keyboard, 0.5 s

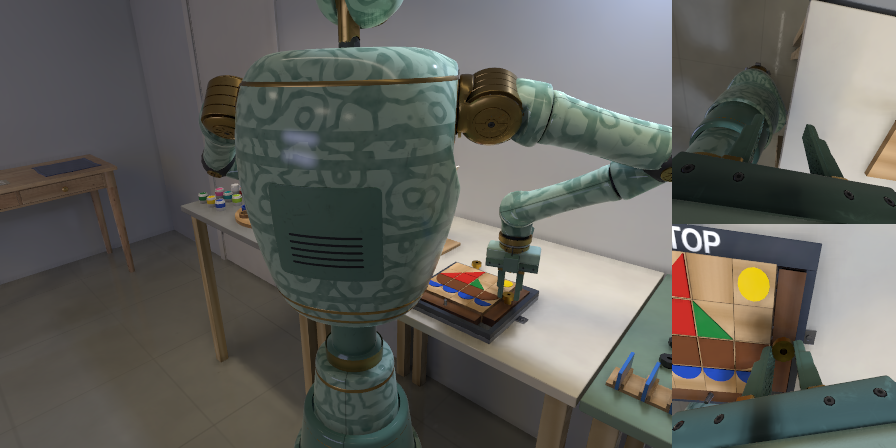R 384 567 906, 1 100 0, 90 -1 -44, 25. L -38 542 1092, 0 100 1, 77 -1 64, 49. Base. Camera 628, -2 38 92, 100 4 0

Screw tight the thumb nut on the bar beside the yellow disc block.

R> w1 e63 x10
